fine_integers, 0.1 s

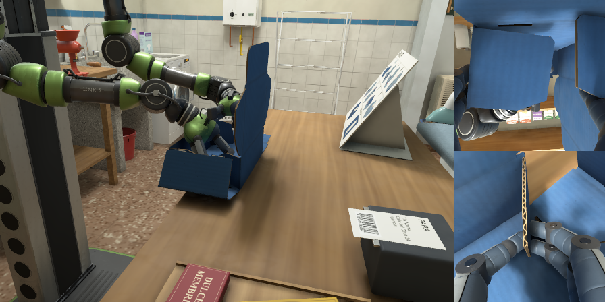R 542 -122 885, 61 -43 -67, -57 -82 1, 0, tips 0 -8 144, 12 6 145, -12 5 146. L 494 70 927, 4 -94 -32, 99 -1 15, 114, tips 0 66 146, 12 -65 147, -12 -66 146. Base. Camera 715 -779 1206, -23 90 -37, 97 25 3
54197,-12153,88521,25396,-7864,11281,0,0,-803,14441,1152,630,14516,-1151,534,14567,49385,7018,92694,15015,13398,-9099,11445,0,6598,14564,1151,-6476,14690,-1152,-6639,14649,0,0,0

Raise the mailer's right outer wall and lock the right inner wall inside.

53874,-12353,87146,25539,-7904,10899,0,0,1417,13213,1152,-1025,13812,-1151,-1276,13684,49573,6001,92114,14156,14119,-8398,11127,0,6578,14575,1151,-6051,14757,-1151,-6449,14708,2,-8,-4
